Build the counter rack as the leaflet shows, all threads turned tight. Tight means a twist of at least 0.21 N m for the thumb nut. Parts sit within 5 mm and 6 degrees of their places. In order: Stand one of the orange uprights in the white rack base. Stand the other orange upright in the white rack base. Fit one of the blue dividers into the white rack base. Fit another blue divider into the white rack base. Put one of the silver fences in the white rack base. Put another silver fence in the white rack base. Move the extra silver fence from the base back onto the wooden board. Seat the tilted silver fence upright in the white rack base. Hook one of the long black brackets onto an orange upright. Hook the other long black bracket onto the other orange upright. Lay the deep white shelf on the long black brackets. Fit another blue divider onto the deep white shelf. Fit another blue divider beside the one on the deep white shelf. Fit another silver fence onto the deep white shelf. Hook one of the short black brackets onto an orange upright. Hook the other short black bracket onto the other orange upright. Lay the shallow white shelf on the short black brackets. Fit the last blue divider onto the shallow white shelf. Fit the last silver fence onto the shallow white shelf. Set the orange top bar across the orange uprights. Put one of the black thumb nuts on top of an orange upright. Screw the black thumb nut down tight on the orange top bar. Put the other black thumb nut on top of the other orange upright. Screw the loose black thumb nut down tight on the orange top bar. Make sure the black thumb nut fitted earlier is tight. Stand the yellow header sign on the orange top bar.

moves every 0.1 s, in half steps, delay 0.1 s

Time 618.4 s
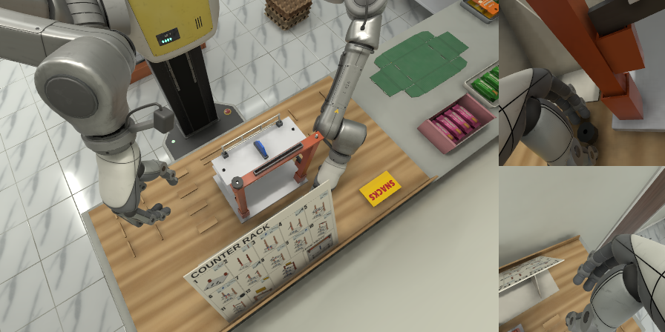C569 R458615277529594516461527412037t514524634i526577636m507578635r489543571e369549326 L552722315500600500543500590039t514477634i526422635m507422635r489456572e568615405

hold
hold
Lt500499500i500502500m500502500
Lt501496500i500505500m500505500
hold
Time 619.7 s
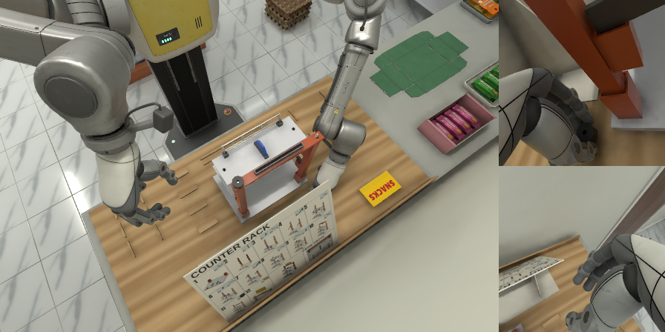C569 R458615277529594516461527412037t514524634i526577636m507578635r489543571e369549326 L552722315500600500543500590023t515472634i526432636m507432636r489456572e568615404

Lt502482495i499507498m499507497r500500497
Lt501484496i499508498r500500497
Lt501484496i499510497m500508497r500500497
Lt501484496r500500497
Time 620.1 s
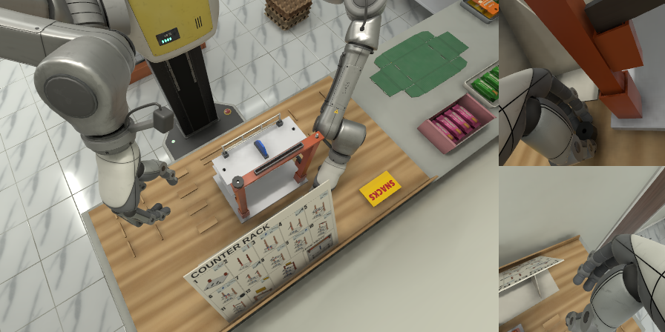C569 R458615277529594516461527412037t514524634i526577636m507578635r489543571e369549326 L552722315500600500543500590020t515469634i526432636m506433635r489456568e568615404

Lt501484496m500508497r500500497
Lt501484495r500499497
Lt501484495r500499497
Lt501484495r500499497
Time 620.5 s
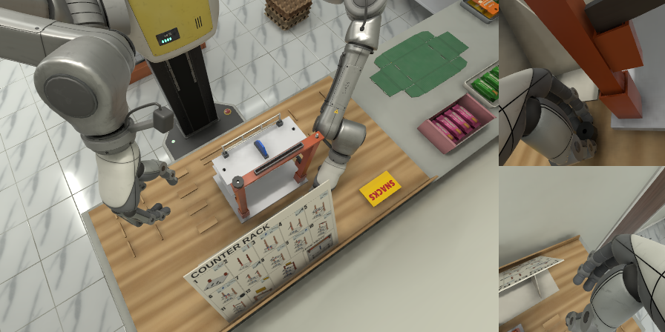C569 R458615277529594516461527412037t514524634i526577636m507578635r489543571e369549326 L552722315500600500543500590020t515469634i526433635m507433635r489455564e568615404

Lt501484495r500499497
Lt501484495
Lt501484495r500499499
Lt501484495
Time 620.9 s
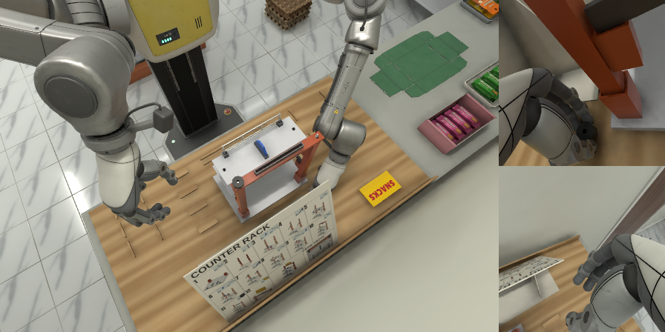C569 R458615277529594516461527412037t514524634i526577636m507578635r489543571e369549326 L552722315500600500543500590020t515469634i526433635m507433635r489454561e568615404

Lt501484495
L498484504t501484495
L500460504t501484495
L507432507t501484495
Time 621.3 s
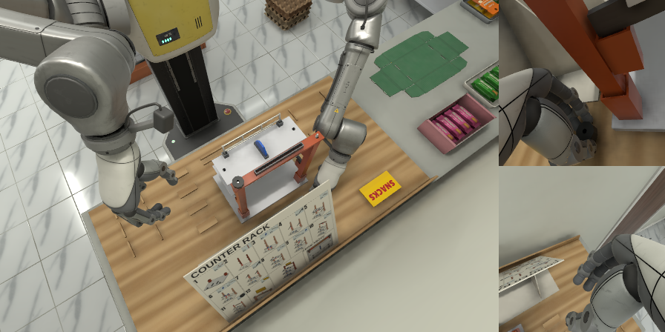C569 R458615277529594516461527412037t514524634i526577636m507578635r489543571e369549326 L552721315500600500543500590020t515469634i526433635m507433635r489454560e568614405

L517412514t501484496e518458536
L518408518500498500500t501484496e516450538
L514414518500492502500t501484496e507444527
L509432513502486500500t501483495e493436509
